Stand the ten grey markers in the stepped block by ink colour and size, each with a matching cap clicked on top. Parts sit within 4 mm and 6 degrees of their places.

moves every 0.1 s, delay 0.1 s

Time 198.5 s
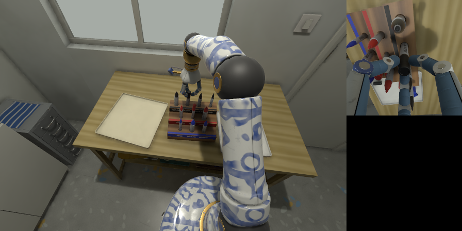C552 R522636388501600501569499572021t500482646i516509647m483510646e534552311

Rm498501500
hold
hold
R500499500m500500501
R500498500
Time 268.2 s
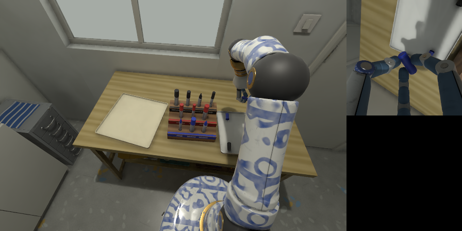C552 R585629376548587495417547529016t500485646i518510647m488506646e546546304

R465491493495488485500
R465497492495488485500
R466500493495488485500
R466501492495488485500
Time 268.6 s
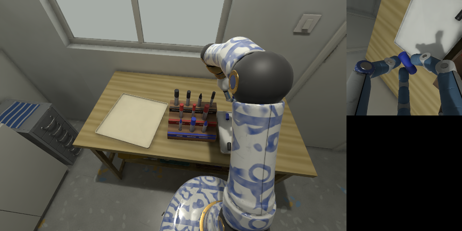C552 R572626373566575499426566511016t500485646i518510647m488506646e536544301

R466501492495488485500
R466501492495488486500
R466502492495488485500
R467502492495488485500
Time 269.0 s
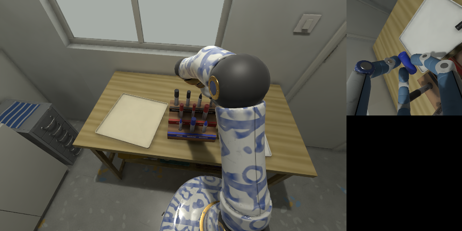C552 R558626370580560508441580494016t500485646i518510647m488506646e527545300

R466502492495488485500
R466501491495488485500
R467501491495488485500
R467501491495488485500
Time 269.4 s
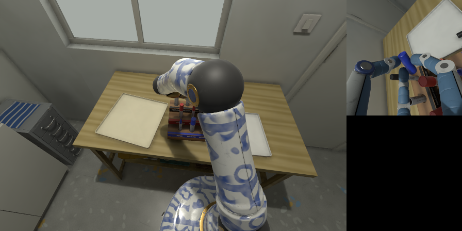C552 R544626367589542519462590479016t500485646i518510647m488506646e517548300

R467501491495489486500
R467502491495488485500
R467502492495488485500
R467503492495488485500
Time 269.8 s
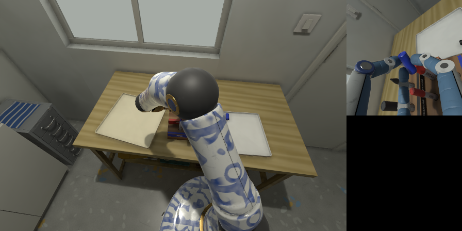C552 R530626364591525532486593467016t500485646i518510647m488506646e507552299

R467506491495488485500
R468514491496488485500
R469522492496488485500
R473528493496488486500
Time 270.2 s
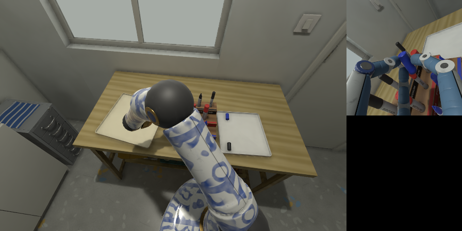C552 R517631361588508547512591461016t500485646i518510647m488506646e496560300

R478530494496489488500
R486524496497492491500
R494515498498496495500
R499507499
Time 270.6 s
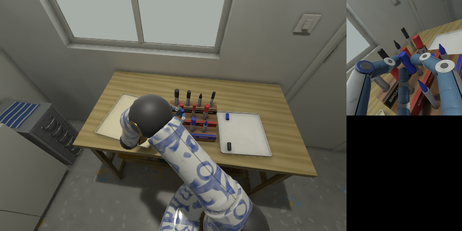C552 R510641360582499557529587459016t500485646i518510647m488506646e488570301

R500502500
hold
Ri495497498
R500500500
R499504500499500500500
R498508499498500500500i494497498
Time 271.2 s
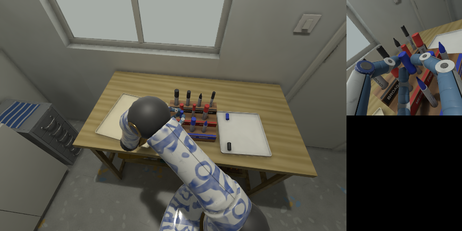C552 R510642360582499557529587459016t500485646i518510647m488506646e488571301

R498511499498500500500
R499513499
R500513500
R501512500
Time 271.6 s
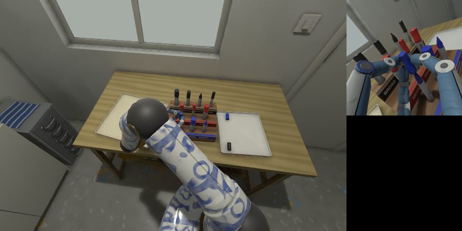C552 R509647360582500557529586457016t500485646i518510647m488506646e486575302

R500510500
R500509500
R500508500
R501508500
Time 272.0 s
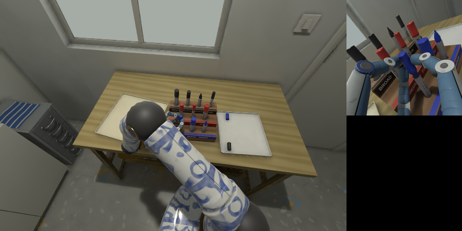C552 R509651360582500557529586457016t500485646i518510647m488506646e485578303

R500508500
R500507500
R500504500
hold
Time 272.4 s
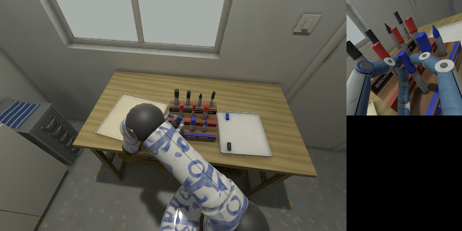C552 R509654360582500557529586457015t500485646i519508647m489504645e484580304

hold
Ri495499498m502501499
Rt500501500i498500500m501500500
R500500500t500499500i500501500m499500500
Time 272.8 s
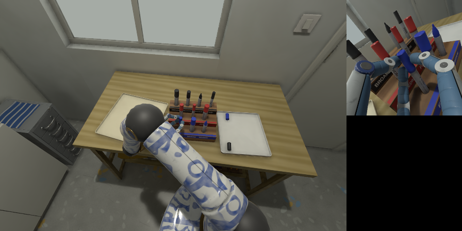C552 R509654360582500557529586457015t500485646i519508647m489504645e484580304

Rt500498500i501501500m499501500
Rt500498500i501501500m498502500
Rt500497500i502502500m497502500
Rt500494500i504503500m493505501
Rt500493500i504504499m492506501
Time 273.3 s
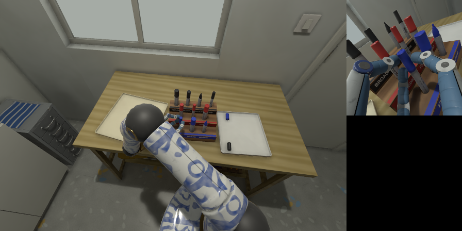C552 R509654360582500557529586457021t500482646i521510647m487505645e484580304

Rt500494500i501503499m493506501
Ri499501500
Ri498500500
R500499500
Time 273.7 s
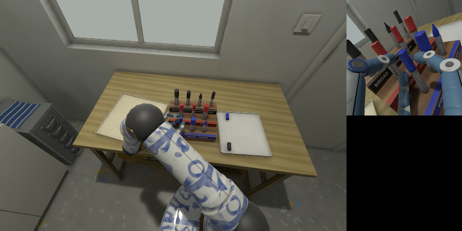C552 R509654360582500557529586457034t500475646i523513647m479511646e484580304

R500498500i499500500m499501500
R500497500
hold
hold
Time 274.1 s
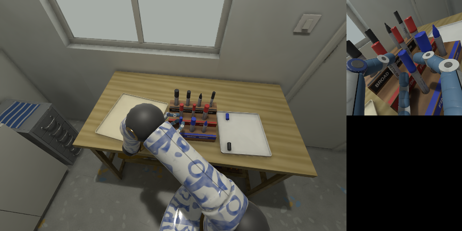C552 R509653360582500557529586457034t500475646i522512647m478512646e484579304

R500499500
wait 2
R497499497
R492498494
R487494490
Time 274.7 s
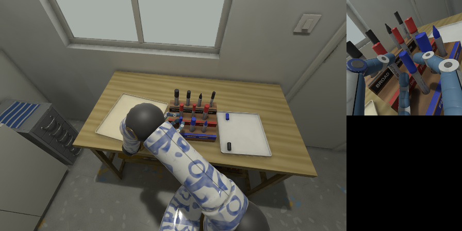C552 R508653359582500557529586457034t500475646i522512647m478512646e484579303

R485490489
R490482492500501501500
R497474497501503502500
R503464501504506505500
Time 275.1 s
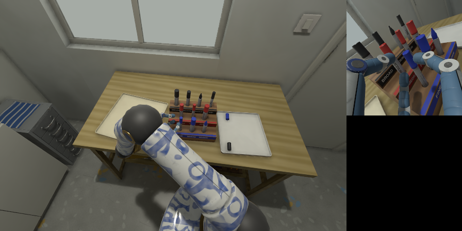C552 R503646356583501556527586457034t500475646i522512647m478513646e484574300

R506457504506509509500t500498500i501501500m499501500
R510454505508511511500
R512455506509513511500
R513463506510513510500
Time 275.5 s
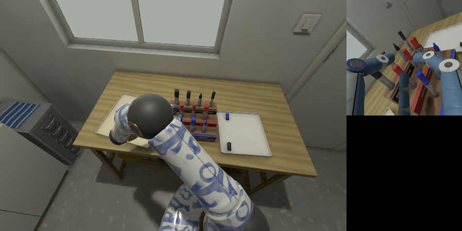C552 R506630357589508545511592463037t500473646i523513647m477513646e493561297

R513473507511513510500
R513485507512512509500
R513493506513512509500
R513498506513512508500
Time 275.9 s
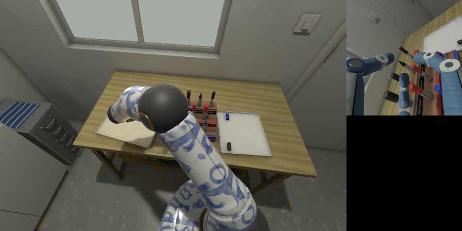C552 R512620359594515530492597478037t500473646i523513647m477513646e497558298

R514499506513512508500
R513500507514511508500
R513500506514511508500
R514500506515511507500
